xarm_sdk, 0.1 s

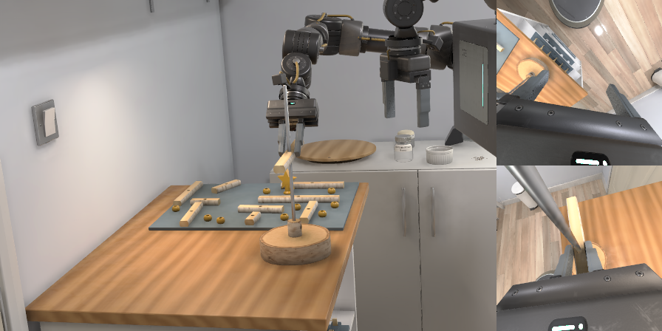R 566 106 237, 17 69 -71, 97 -23 0, 24. L 342 259 322, 0 0 -100, -34 94 -1, 110. Base. Camera 639 1719 611, 1 -97 -24, -100 1 -8
right.set_servo_cartesian([565.9, 105.8, 236.9, 179.9, -44.8, 76.6])
right.set_gripper_position(184)
left.set_servo_cartesian([341.6, 259.3, 321.6, -179.7, 0.1, -160.0])
left.set_gripper_position(850)
base.move(0.0, 0.0, 0.0)

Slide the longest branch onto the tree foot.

right.set_servo_cartesian([566.2, 104.9, 182.7, 179.8, -44.9, 76.5])
right.set_gripper_position(0)
left.set_servo_cartesian([341.6, 259.1, 321.7, -179.7, 0.1, -160.0])
